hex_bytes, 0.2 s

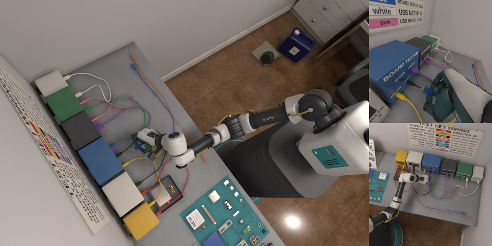R -14 1017 201, -32 91 -28, -67 0 75, 5, tips 19 33 106, 18 60 108, 6 45 62, -10 44 55, -23 42 51. Base. Camera 1118, 18 94 30, 98 -18 0

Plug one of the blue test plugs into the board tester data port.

8A381489379C7ED801FFF800800800800800800800800800800800800800800800800800800
